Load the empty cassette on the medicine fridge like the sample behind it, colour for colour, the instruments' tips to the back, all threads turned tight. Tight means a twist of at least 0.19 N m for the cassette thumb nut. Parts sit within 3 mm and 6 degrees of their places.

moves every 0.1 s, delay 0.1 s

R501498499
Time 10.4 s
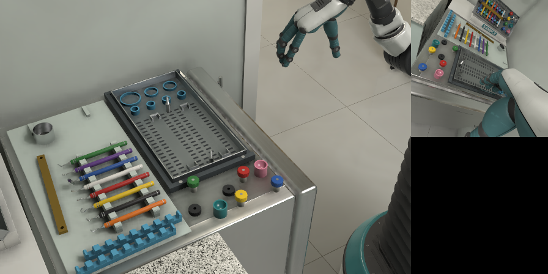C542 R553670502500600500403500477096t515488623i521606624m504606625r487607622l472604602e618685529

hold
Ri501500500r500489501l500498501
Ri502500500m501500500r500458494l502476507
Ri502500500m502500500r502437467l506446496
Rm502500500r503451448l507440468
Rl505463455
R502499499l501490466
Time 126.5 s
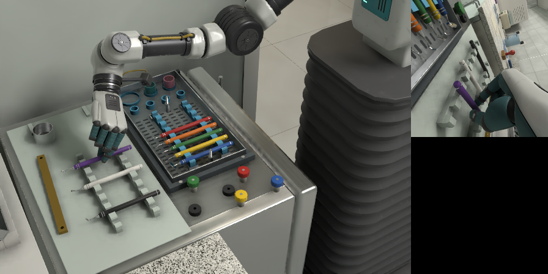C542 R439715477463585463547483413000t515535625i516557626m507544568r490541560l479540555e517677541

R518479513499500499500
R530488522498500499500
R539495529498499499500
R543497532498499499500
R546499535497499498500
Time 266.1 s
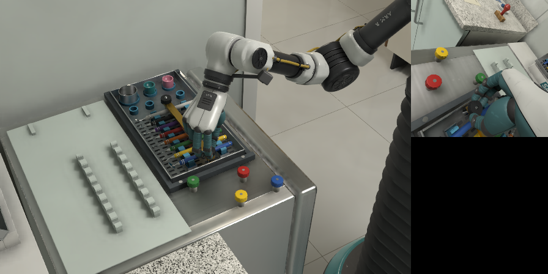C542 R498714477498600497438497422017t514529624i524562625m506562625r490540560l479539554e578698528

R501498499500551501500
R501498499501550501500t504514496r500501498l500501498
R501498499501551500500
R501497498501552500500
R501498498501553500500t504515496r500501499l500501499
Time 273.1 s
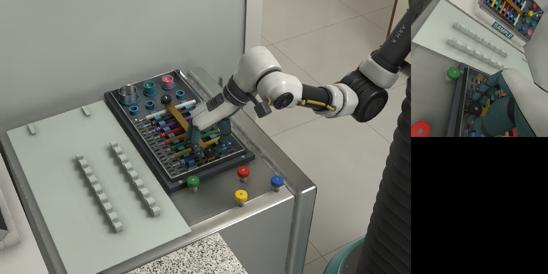C542 R498713477497600500408497462025t515526625i524567626m506566625r490542558l478541553e586703515

R501499500499449500500r500500502l500500502
R501498500500449499500r500500502l501500502
R502498500500449499500
R501498500499448499500r500499501
R501498501499447499500r500499501l500499501
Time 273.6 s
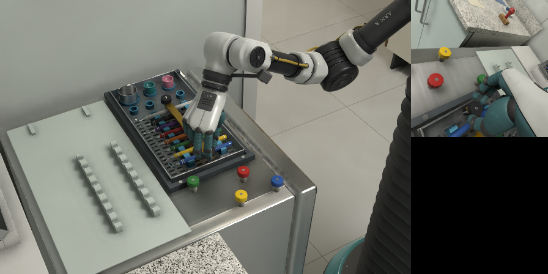C542 R498714476499600498476497403025t515526625i524567626m506566625r490541561l479540555e571693530

R500497501499447499500
R501497500500450500500t500504500i500496500m500496500r500499505l500499504
R502497499500463500500t500506500i500494500m500495500
R503497499500478500500t500503500i500494500m500495500
R502498500500491500500t500500499i500498500m500495500
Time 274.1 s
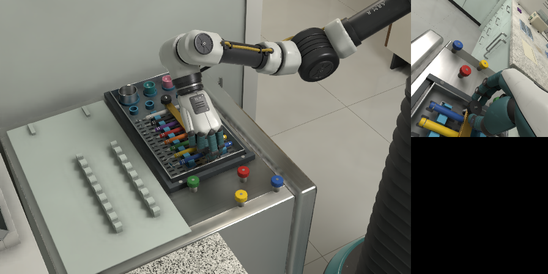C542 R498713476502600497548496413020t515527625i524563626m506562626r490540566l478539559e558678517

R502498501500501500500t500504499i499498499m500499499
R501498501500518500500t501511497i499495498m500498498r500500499l501500499
R501499501501536500500t501517496i499492498m500495497r500500497l501500497
R502498500500547500500t502519495i499491497m500492497
R502498500500551500500r500500497l501500497
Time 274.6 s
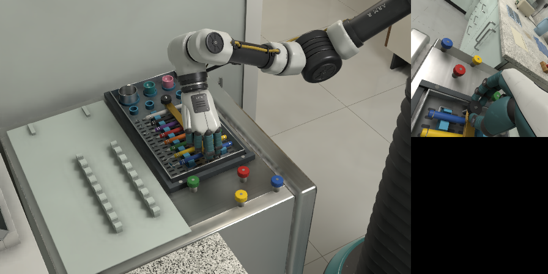C542 R498713477500600497508497400017t514530624i524562626m507562625r490540564l479539557e565687527

R502498499500552501500t504517495i498490497r500500497
R502498498500553501500r500500497l501500498
R502498498500552501500r500500497l500500498
R501498498500552500500
R501498498500550500500r500501497l500500498
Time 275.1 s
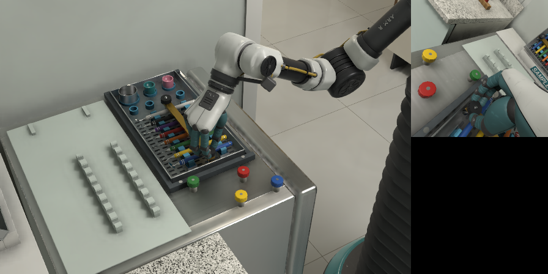C542 R498713477498600498424497435017t514529624i524562626m507561625r490540560l479539554e581701524

R501498498500551501500
R501498499501551501500
R501498499501552500500t505518495i498491497m499493497r499501498l500501499
R501498498501554499500
R500498498501553500500
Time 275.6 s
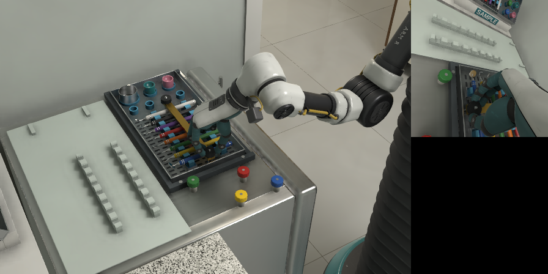C542 R498714477497600500403497523017t515529625i524561626m506561625r490541557l479540552e589701500

R500498498502552500500r500502499l500501499
R500498498501553500500
R500498499501546500500
R500497499501531500500
R500497499501515500500
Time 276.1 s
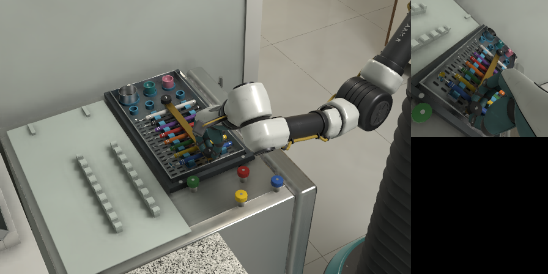C542 R498714477498600503450497586017t514529625i524561626m506561625r490543556l478541551e581690487

R500497499501506500500
hold
hold
R500497499500498499500t504515496i499493498m500495498
R500497499500493499500t502506499i500497499m500498499
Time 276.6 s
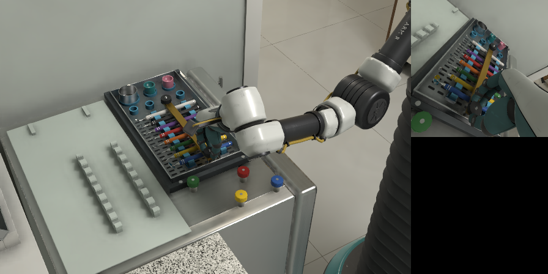C542 R498714477499600503454497589017t514529625i524561626m506561625r490543556l478541551e580688487

R500498499500475500500t500499500i500501500m500501500
R500498499500457500500t500497500i500503500m500503500
R501498499500449500500t500497500i500504500m500504500
R502498499501447500500
R502498500500447501500i500503500m500502500r500500501l500500501
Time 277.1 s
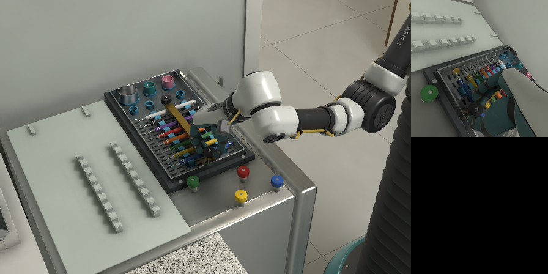C542 R498713477498600501407497537025t514525625i524565626m506565625r490543556l478541551e588699496

R502498500500447501500t500501500r500498504l500500503
R502498500500447500500i500501500m500501500r500499504l500499503
R502498500500447500500t501502500r500497504l501498505
R501498500500448500500r500499505l501499504
R501499500500449499500l501499504
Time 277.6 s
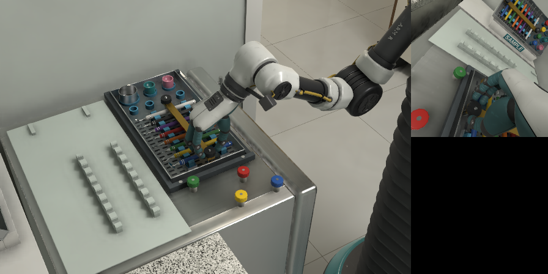C542 R498713477497600499417497445025t515526625i524567626m506566625r490540562l479539556e583702521

R501498500499449499500r500501503l500500502
R501498500499448499500r500500502
R501498500499448499500
R501498500500448499500
R501498500500448499500t499501499
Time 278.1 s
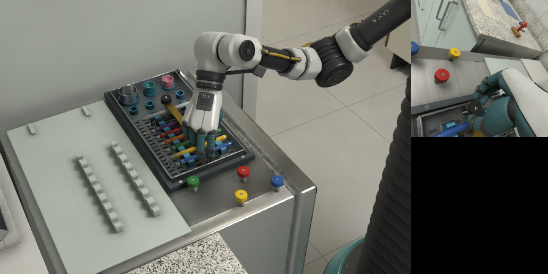C542 R498714477499600497496497400025t515526625i524567626m506566625r490540565l478539558e567689528

R501498500499450499500t500506499i500496500m500497500r500500501l501500501
R502497500499461500500t500506500i500494500m500495500
R502497500500478500500t499500500i500494500
Rt499499500i500498500m500495500
R502498500500501500500t500508498i499497499m500499499
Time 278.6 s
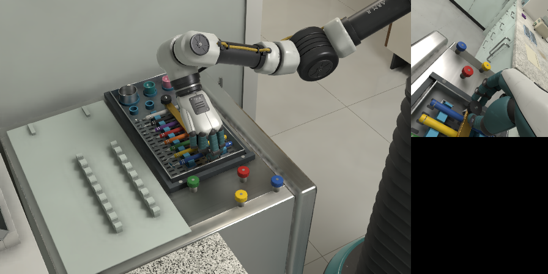C542 R498714476502600497550496414021t515526625i524563626m506562626r490540566l479539559e558677516

R501498501500518500500t501516496i499495498m500497498r500500497l500500498
R501498501501536500500t501521494i499493497m500495497
R502498500500547500500t502518494i499492497m500493497r500500497l501500497
R502498499500551501500t502517495i498491497r500500497
R502498498500552500500m500492497r500500497l501500498
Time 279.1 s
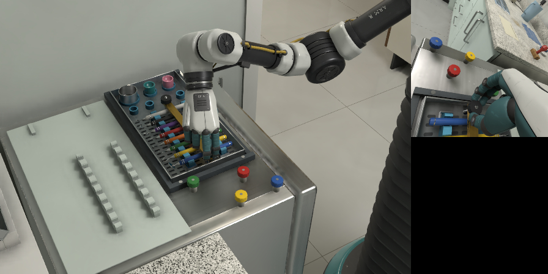C542 R498714477499600497490497401017t515530624i524562625m506563625r490540562l479539556e568690530

R501498498500553500500t502515496i498492498r500500497l500500498
R501498498500552500500t503517495r500500497l500500498
R501497498500551501500l500500498
R501498499500551501500r500501497l500501498
R500498499500551500500l500501498
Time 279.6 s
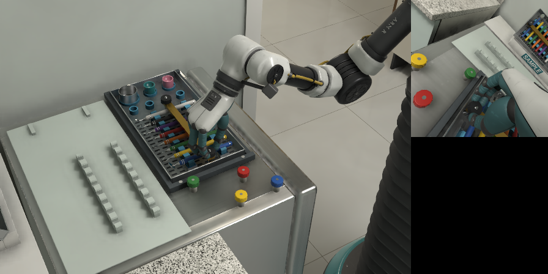C542 R498714477497600498414496450018t515529625i524562625m506562625r491540558l479540553e584702520

R500498499501551500500
R500498499501552500500r499501499l500501499
R500498499501552500500
R500498499501553499500
R500498499501554499500r500502499l500501499
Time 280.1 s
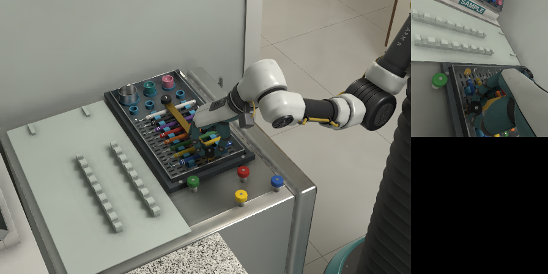C542 R498714477497600500408497540018t515529625i524561625m506562625r490541557l478541551e589699496

R500497499501553499500
R500497499501545500500
R500497499501531500500
R501497500501516499500t505518495
R501497500501506499500
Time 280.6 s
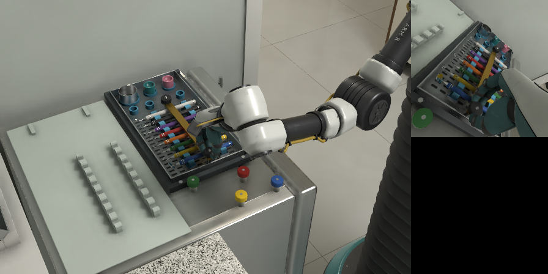C542 R498714477498600503453497588017t514529625i523561625m506562625r490543556l478542551e580689487

hold
hold
R501497500500498499500t503510498i500496499m500496499
R501497500500493499500t500501500i500499500m500499500
R500498499500476499500t500498500i500502500m500502500
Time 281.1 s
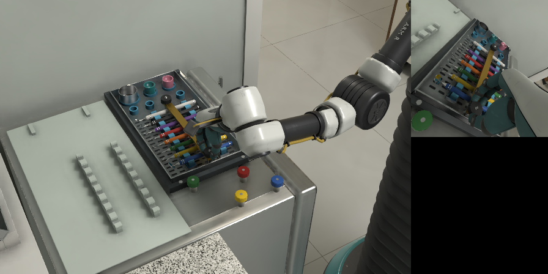C542 R498714477498600503451497587019t515528625i524562626m506562625r490543556l478542551e581689487

R501498499500458500500t500497500i499504500m500504500
R502498500500449500500
R502498501501447500500
R502498500500447500500t500501500i500502500r500498504l500499503
R502498499500447500500r500499504
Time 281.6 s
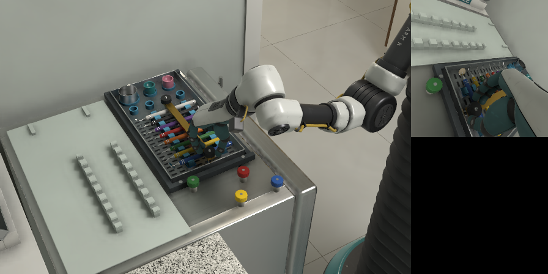C542 R498714477497600501402497518026t515525625i523566626m506566625r490542557l478542551e589701501

R501498499500447500500r500499503
R501498500500448500500r500500502l500500502
R502498500499448500500r500500502
R502499500499449500500t500501499r500500502
R501498500500449499500r500500502l501500501
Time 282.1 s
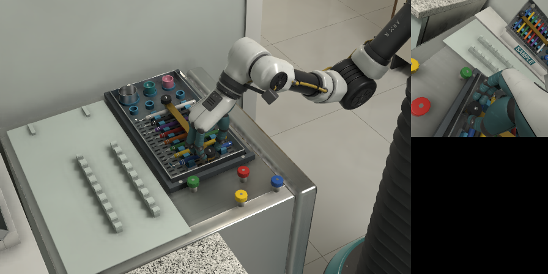C542 R498714476497600498428496431025t515526625i523567626m506566625r490542561l478541555e581700525

R501498500500448499500r500499501
R501498500499447499500r500499501
R501498500499447499500l500499501
R500497500500448499500
R501497500500450499500t500503500i501496500m500496500r500500503l500498504
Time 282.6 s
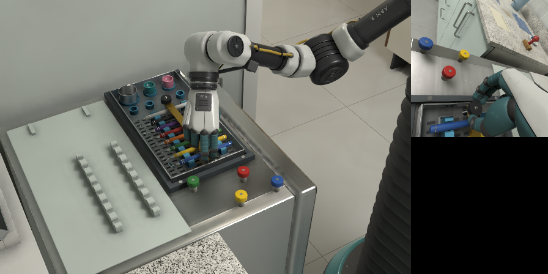C542 R498714477500600497515497401025t515526624i523567626m506566625r490541563l478540556e564686525

R502497500499462499500t500505500i501494500m500495500
R503497500499477500500i500494500m500494500
R502497500t500501500i500498500m500499500
R502497500501502500500t500507498i499497498m500498498l501500500
R501498501501518500500t500513496i499495498m500495497r500500497l501501498
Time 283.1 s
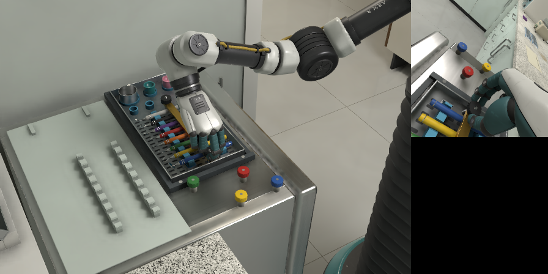C542 R498713476502600497549496413020t515527625i524562626m506563626r490541566l478539560e558678517

R501498500501536500500t501517495i499493498m500492497
R502498500500547501500i499493498r500500497l501500497
R502498500500551501500m499492497r500500497l501500498
R502498499500552500500l500500498
R501498499500553500500r500500497l500500498
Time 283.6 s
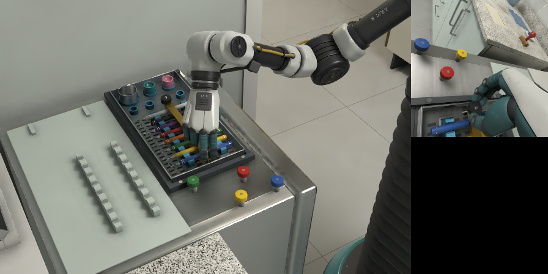C542 R498714477499600497471497404017t514529624i524561625m506562625r490541561l479539556e572693531

R501498499499552500500
R501498499500551501500t503515496r500501497l500501498
R501498499501551500500
R501498499501551500500r500501498l500501498
R501498499501552500500
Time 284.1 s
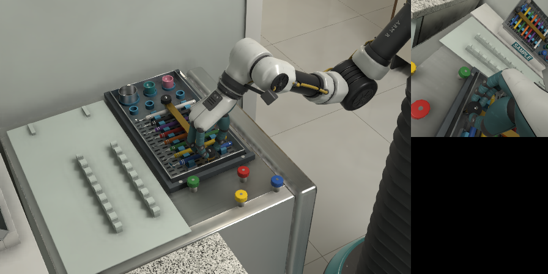C542 R498714477497600498406497466017t515529624i524561625m506562625r490541558l479540553e586703515

R501498499501552500500r499501498l500501498
R501498499501553500500
R500498499501553500500
R500498499501554499500
R501497499501553499500
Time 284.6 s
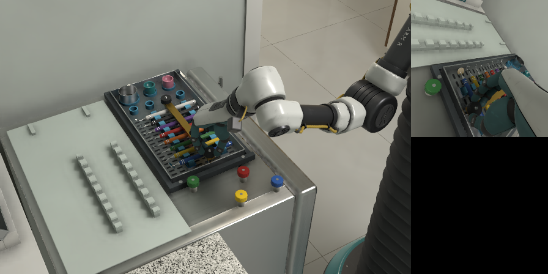C542 R498714477497600501418497557017t514529624i524561625m506562625r490542556l478541551e587697493

R501497499502546499500
R501497499502529500500
R501497499501515500500t504516495r500501500
hold
hold
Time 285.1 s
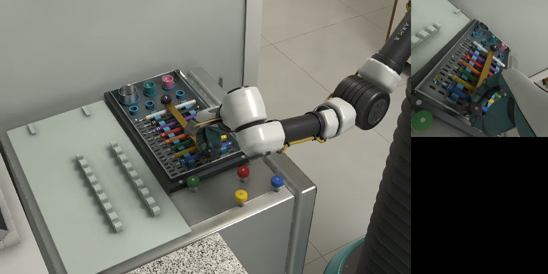C542 R498714477498600503454496589017t514529624i524561625m506562625r490543556l478541551e580689487

R501497499500498499500t504513497i499495499m500494498
R501497499500493499500t501505499i499498499m500498499
R500497499500476499500t500499500i500501500m500501500
R501498499500458499500t500497500i500503500m500503500
R502498500500449500500
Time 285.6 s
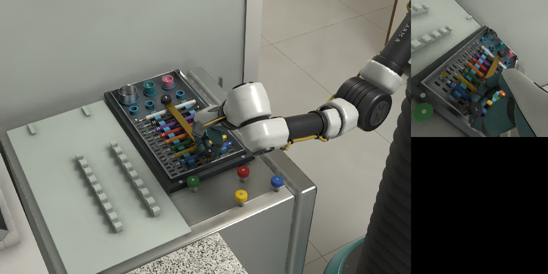C542 R498714476498600502428497569021t515526625i524562625m506564625r490543556l478541551e585694490

R502498501500447501500
R502498500500447501500t499500500i500502500m500502500r500499501l500500501
R502498499500448500500t500501500i500502500r500498503l500500503
R501498499500448500500r500498503
R501499499500447500500
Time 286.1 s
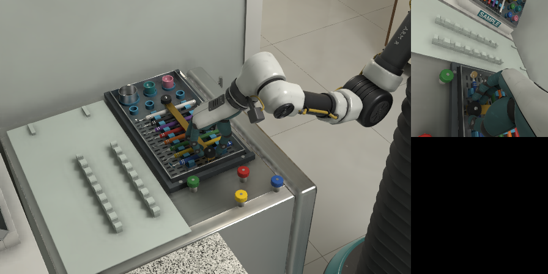C542 R498713477496600500402497480025t514526624i524566625m506566625r490541559l478541553e588703510

R502499500500448500500r500500502l500499501
R502498500500449499500
R501498500499449499500t500501500
R501498500499448499500l501499501
R501498500500447499500
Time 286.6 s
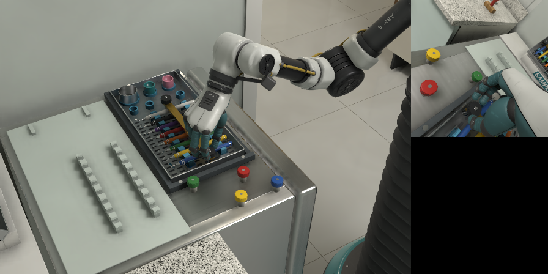C542 R498714477498600498459497409025t514526624i524566625m506567625r490541560l478540555e574695530

R501498500500448499500r500500502l501500501
R501498500499449499500l500500501
R501497500499450499500t500501500i500497500m500496500r500499505l501499504
R502496499499461500500i500495500m500495500
R503496499500477500500m500495500
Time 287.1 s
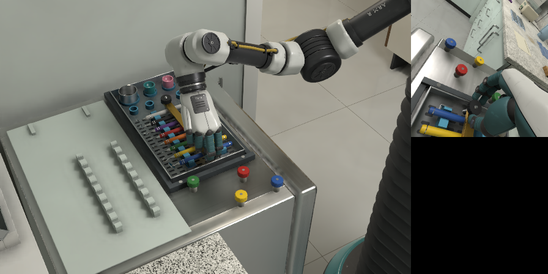C542 R498713476501600496543496410022t515527625i524564626m506563626r490540565l479539559e559679519

Ri499500500m500495500l500500501
R501498501500501500500t500502500i499499500m500499500
R501499501500518500500t501508498i499496499m500498498r500500499
R501499501501536500500t501513497i499493498m500495497r500500497l500500498
R502498501500547500500t501513497l501500497
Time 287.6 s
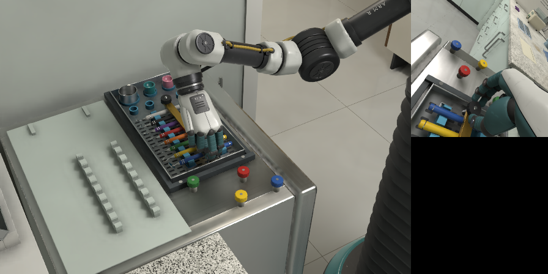C542 R498713476501600497527497404018t514529624i524563626m506561625r490540565l479539559e562683523

R502498500500552500500t502513497i499492498m500493498r500500497
R502498499500553500500t503514496i499491497m500492497r500500497l501501497
R501498499500553501500r500500497
R501498499500552501500r500500497l500500498
R501498499500551501500r500501497l500500498
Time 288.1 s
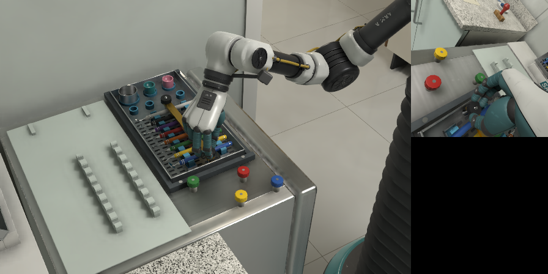C542 R498713477498600497438497422017t514529624i524562625m506561625r490540560l479540555e578698528

R501498499500551500500
R501498499501551500500t503515496r500501498l500501498
R501498499501551500500
R501498498501552501500
R501498498501553500500r499501499l500501499
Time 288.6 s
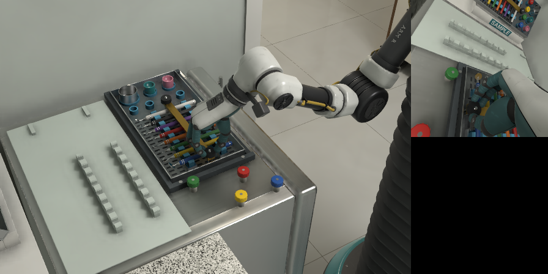C542 R498714477497600499400497503017t514529624i524561625m506560625r490541557l479540552e589702505

R501498499501553500500
R501498499501553500500
R501498498501554500500t505516495r500501499l500501499
R501497499501546500500
R501497499501530500500
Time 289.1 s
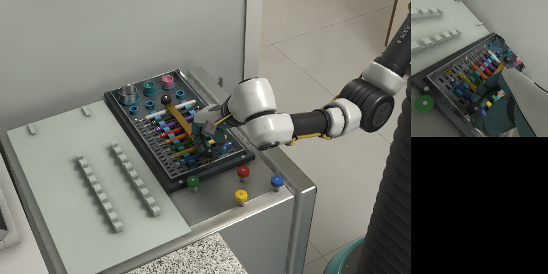C542 R498714477498600502442497582017t511529624i524561625m506561625r490542556l478542551e582691488

R501497499501516500500t509516496i498493498r500501500
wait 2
Rt511516496
hold
Rt506509498i499496499m500496498
R501497499500498500500t500501500i500499500m500499500
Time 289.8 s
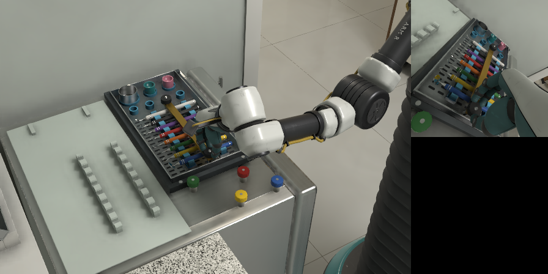C542 R498714477499600503454496589017t511529624i524561625m506561625r490543556l478542551e580688487

R501497499500487500500t500498500i500502500m500502500
R501498498500468500500t500496500i500504500m500504500
R501498499500453500500
R502498500500447500500t500499500i500502500
R502498500500447500500t501501500i500501500m500502500r500499501l500500501
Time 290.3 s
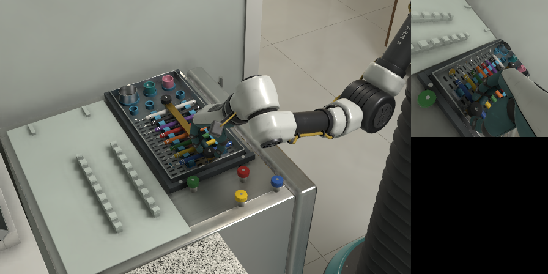C542 R498713477498600501412497547025t510525624i524565625m506565625r490543556l478542551e588698495

R501498500500448500500t503501500i500501500r500497503l500498504
R501498500500447500500t503501500r500498506l501497504
R501499500500447501500t503501500r500499506l501499503
R502499500500448500500
R502499500500449500500r500500502l500500502
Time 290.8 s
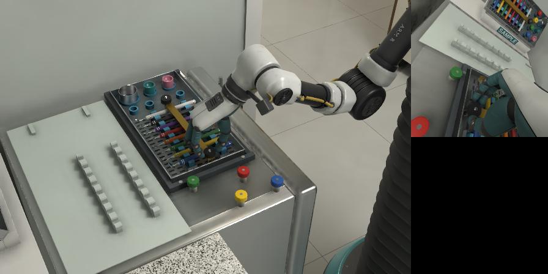C542 R498713476497600499411497455026t515526624i524566625m506567625r490540563l478540555e585703517

R501500500499449499500t500502500r500500502
R501502500499448499500t500501500
R501502500499454499500t500502500i500495500m500495500r500500502l501499503
R501500500499469500500t501500500
R501499500499484500500i500495500m500495500
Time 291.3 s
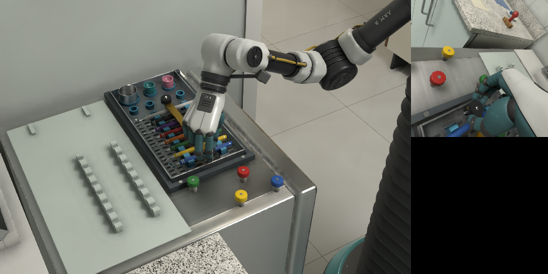C542 R498715476498600497472496404022t515526625i524562626m506563625r490540566l479539559e572694531

R501498500500496499500t500501500i500494500m500495500
R501498500500509499500i499499500m500495500
R501499500500527500500t500510498i499495498m500496498
R502499501500541500500t502522493i498491496m499492495r500500497l500501498
R502499500500546500500t504531489i497486495m499488493l501500497
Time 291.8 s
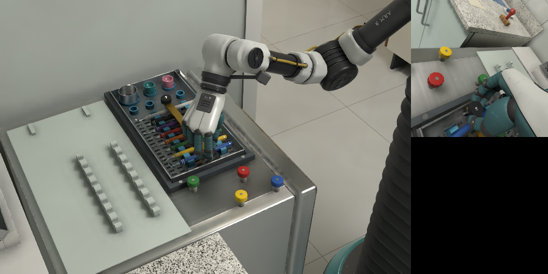C542 R498715476498600497445496416018t513528624i524560625m507561626r490540565l479539559e577698530

R501498500501547500500t506530488i497486494m499484492r500500497l501500497
R500498500501548500500t508529489r500500497l501501498
R500498501501543501500t512528489i498488495m498482491r500500497l500500498
R500497502501529501500t515528489r500500497l500500498
R500497502501516501500t518528490m499481491r500500497l500500498
